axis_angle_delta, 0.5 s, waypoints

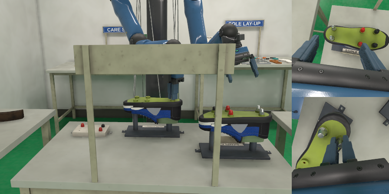R 538 123 969, 0 0 -100, 72 70 0, 14. L 640 409 1085, 61 21 -77, 6 -98 -21, 94. Base. Camera 1803 151 1304, -96 -12 -26, -12 99 -2

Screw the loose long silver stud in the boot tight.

right position: 0.1 -0.1 0.1; rotation: 0.00 0.00 -1.00 59.0; gripper: 0.8
left position: 0.0 -0.1 0.0
base: 0.0 0.0 0.0
